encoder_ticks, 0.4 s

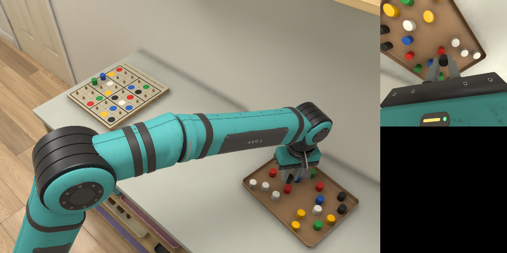R joints 2 23 85 0 72 -74, 874 -25 77, 0 -1 -100, -95 31 0, 20. Camera 364 -394 886, 31 61 -73, 89 -45 0
2067,2309,3014,2044,2865,1211,20

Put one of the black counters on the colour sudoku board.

1977,2245,3103,2049,2837,1293,12
